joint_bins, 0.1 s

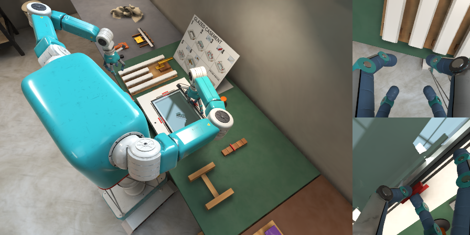R joints 69 23 -70 76 -108 85 -104, 487 -67 63, 1 1 -100, 98 -21 0, 0, tips 0 -7 122, 76 0 122, 0 6 123, -79 0 120. L joints 32 92 -52 133 -102 71 11, 293 388 105, 1 -1 -100, 75 -66 1, 58, tips 0 36 123, 35 0 123, 0 -36 123, -35 0 123. Torso joints 535. Base. Camera -37 -491 967, 36 39 -85, 74 -67 1

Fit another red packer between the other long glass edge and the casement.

128 127 127 126 128 128 127 1 128 128 128 128 128 128 128 128 128 128 128 128 128 128 128 128 128 128 128 117 128 128 128 128 128 128 128 128 128 128 128 128 128 128 128 128
